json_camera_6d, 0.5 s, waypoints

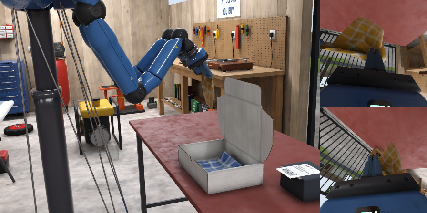R 223 -146 1540, 62 71 33, -75 42 51, 3. L 187 -177 1680, 63 71 32, -29 -17 94, 3. Base. Camera 527, -5 -97 -22
{"right": {"position": [0.223, -0.146, 1.540], "rotation": [-0.225, 0.559, -0.798, -0.752, 0.422, 0.507], "gripper": 0.003}, "left": {"position": [0.187, -0.177, 1.680], "rotation": [-0.724, 0.682, -0.099, -0.288, -0.169, 0.943], "gripper": 0.003}, "base": [0.000, 0.000, 0.000]}

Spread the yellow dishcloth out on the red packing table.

{"right": {"position": [0.321, -0.141, 1.573], "rotation": [-0.236, 0.543, -0.806, -0.764, 0.409, 0.499], "gripper": 0.005}, "left": {"position": [0.284, -0.171, 1.711], "rotation": [-0.796, 0.592, 0.124, -0.098, -0.329, 0.939], "gripper": 0.004}, "base": [0.000, 0.000, 0.000]}
